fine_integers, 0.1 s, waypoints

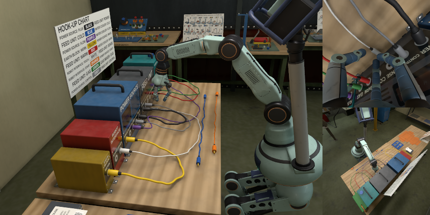R 584 -102 86, 16 5 -99, 96 22 17, 21, tips 0 -36 147, 9 5 147, -8 4 147. Base. Camera 279 1212 719, 19 -87 -46, -98 -19 -5
58450,-10220,8604,18871,23781,2140,2078,0,-3570,14666,880,493,14664,-838,423,14722,0,0,0

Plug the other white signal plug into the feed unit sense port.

58254,-10433,8598,20812,22369,2491,2083,0,-3545,14675,879,538,14626,-838,523,14622,37,-7,-1
